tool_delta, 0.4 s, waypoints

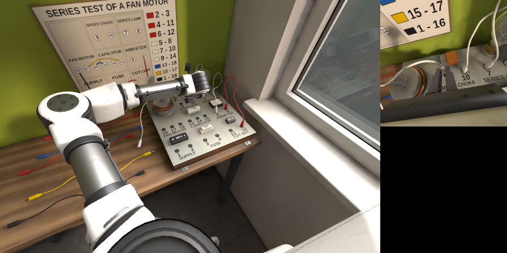R -40 474 621, -30 71 64, 90 0 43, 11. Base. Camera 567, 0 74 68, 100 0 0

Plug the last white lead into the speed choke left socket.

R498499505500500500489 B500500500
